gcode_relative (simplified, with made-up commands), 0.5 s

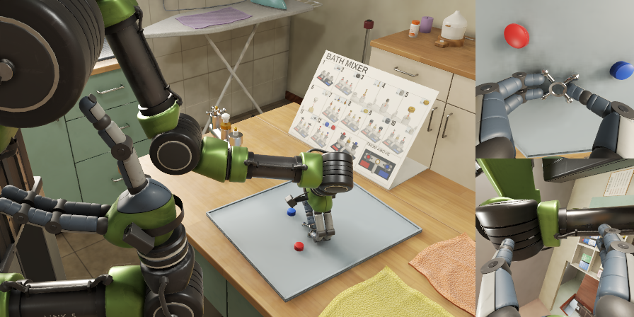R 77 -220 1404, -72 3 69, -69 2 -72, 126, tips 0 -75 146, 12 74 147, -12 74 147. L 515 245 868, 0 0 -100, -13 99 0, 29, tips 0 23 128, 12 -22 130, -12 -23 130. Base. Camera 220 -660 1666, 10 84 -53, 99 -11 0

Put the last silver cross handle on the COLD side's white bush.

T2 G91 G1 X-6.4 Y13.5 Z46.4 A0.0 B0.0 C-0.3 S14.7
